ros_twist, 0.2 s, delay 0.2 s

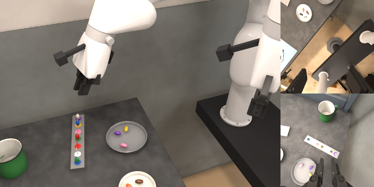R 646 -346 188, 42 6 -91, 29 -95 7, 18. L 319 -28 300, 0 0 -100, -74 -67 0, 89. Camera 708 296 678, -27 -72 -64, -94 35 0

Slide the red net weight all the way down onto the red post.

right_twist: {linear: {x: 0.063, y: 0.030, z: -0.110}, angular: {x: 0.13, y: -0.14, z: -0.54}}
right_gripper: {position: 0.018}
left_twist: {linear: {x: 0.000, y: 0.000, z: 0.000}, angular: {x: 0.00, y: 0.00, z: 0.00}}
left_gripper: {position: 0.089}
